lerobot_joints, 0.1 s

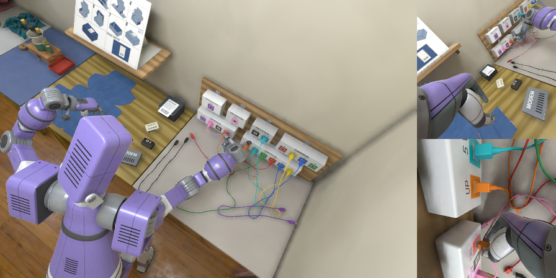R joints 75 16 37 63 26 -90 102, 675 -397 89, 79 60 -15, -2 -22 -98, 1, tips 14 36 124, 16 59 126, 7 45 63, -10 42 57. L joints 84 59 -22 122 82 -94 15, 458 220 264, 0 -1 -100, -82 57 -1, 15, tips 15 -25 124, 15 -68 125, 6 -43 75, -10 -40 67. Torso joints 386. Base. Camera -64 -382 1251, 51 5 -86, 27 -96 10
{"right_j1.pos": 74.7, "right_j2.pos": 15.8, "right_j3.pos": 37.1, "right_j4.pos": 63.5, "right_j5.pos": 25.6, "right_j6.pos": -90.2, "right_j7.pos": 102.1, "right_grip.pos": 1, "right_thumb_x.pos": 14.2, "right_thumb_y.pos": 36.2, "right_thumb_z.pos": 123.9, "right_index_x.pos": 15.6, "right_index_y.pos": 59.4, "right_index_z.pos": 125.8, "right_middle_x.pos": 6.7, "right_middle_y.pos": 44.8, "right_middle_z.pos": 63.2, "right_ring_x.pos": -9.9, "right_ring_y.pos": 42.5, "right_ring_z.pos": 57.0, "left_j1.pos": 84.2, "left_j2.pos": 58.5, "left_j3.pos": -21.7, "left_j4.pos": 122.2, "left_j5.pos": 82.4, "left_j6.pos": -94.4, "left_j7.pos": 14.7, "left_grip.pos": 16, "left_thumb_x.pos": 15.0, "left_thumb_y.pos": -25.3, "left_thumb_z.pos": 124.4, "left_index_x.pos": 15.1, "left_index_y.pos": -68.0, "left_index_z.pos": 125.3, "left_middle_x.pos": 6.2, "left_middle_y.pos": -43.3, "left_middle_z.pos": 74.6, "left_ring_x.pos": -10.0, "left_ring_y.pos": -40.1, "left_ring_z.pos": 66.5, "t1.pos": 386.5, "forward.pos": 0.0, "left.pos": 0.0, "turn_left.pos": 0.0}

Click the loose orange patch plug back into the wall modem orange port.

{"right_j1.pos": 74.4, "right_j2.pos": 15.4, "right_j3.pos": 37.4, "right_j4.pos": 64.5, "right_j5.pos": 25.8, "right_j6.pos": -90.0, "right_j7.pos": 102.5, "right_grip.pos": 8, "right_thumb_x.pos": 15.2, "right_thumb_y.pos": 28.2, "right_thumb_z.pos": 124.9, "right_index_x.pos": 15.5, "right_index_y.pos": 65.4, "right_index_z.pos": 125.8, "right_middle_x.pos": 6.7, "right_middle_y.pos": 43.8, "right_middle_z.pos": 73.2, "right_ring_x.pos": -9.9, "right_ring_y.pos": 41.5, "right_ring_z.pos": 63.0, "left_j1.pos": 84.1, "left_j2.pos": 58.5, "left_j3.pos": -21.7, "left_j4.pos": 122.2, "left_j5.pos": 82.4, "left_j6.pos": -94.4, "left_j7.pos": 14.7, "left_grip.pos": 16, "left_thumb_x.pos": 15.2, "left_thumb_y.pos": -24.6, "left_thumb_z.pos": 124.7, "left_index_x.pos": 15.6, "left_index_y.pos": -68.3, "left_index_z.pos": 125.8, "left_middle_x.pos": 6.1, "left_middle_y.pos": -43.1, "left_middle_z.pos": 74.5, "left_ring_x.pos": -10.0, "left_ring_y.pos": -40.0, "left_ring_z.pos": 66.6, "t1.pos": 386.5, "forward.pos": -0.1, "left.pos": 0.0, "turn_left.pos": 0.0}
